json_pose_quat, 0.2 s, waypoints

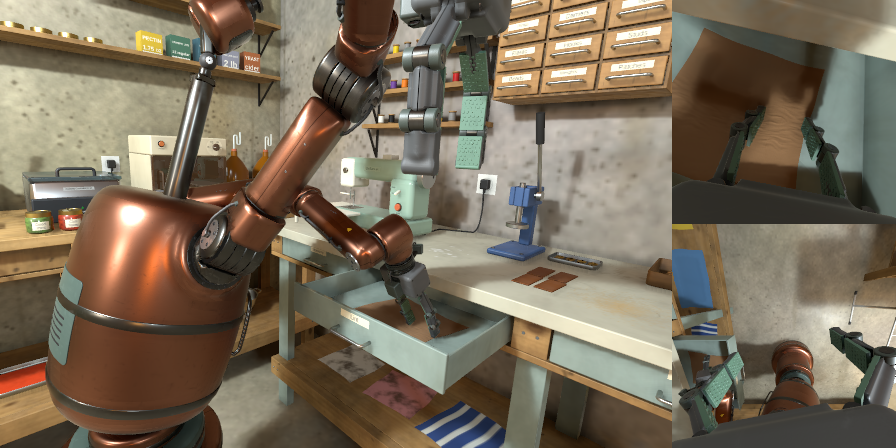R 103 -711 1183, 0 0 -100, -97 -26 0, 138. L 535 -422 789, 48 -5 -88, -10 -99 0, 65. Camera -199 -889 1200, 67 72 -20, 74 -68 4
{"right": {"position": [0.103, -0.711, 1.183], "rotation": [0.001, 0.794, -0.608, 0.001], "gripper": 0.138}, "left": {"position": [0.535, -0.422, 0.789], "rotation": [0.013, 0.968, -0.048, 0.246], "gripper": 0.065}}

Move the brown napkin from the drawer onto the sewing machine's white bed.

{"right": {"position": [0.104, -0.711, 1.183]}, "left": {"position": [0.518, -0.422, 0.785], "rotation": [0.013, 0.969, -0.048, 0.240], "gripper": 0.055}}
